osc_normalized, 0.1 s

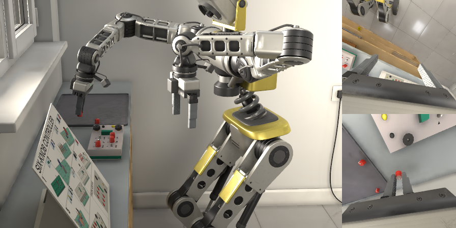R 528 -199 99, 18 -9 -98, 44 90 0, 16. L 321 312 222, 0 0 -100, 0 100 0, 110. Base. Camera 830 1588 710, -33 -89 -33, -94 34 1

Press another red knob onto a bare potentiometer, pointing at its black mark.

[-0.045, 0.162, 0.001, 0.004, -0.001, -0.011, 1.00, 0.000, 0.000, 0.000, 0.000, 0.000, 0.000, -1.00, 0.000, 0.000, 0.000]
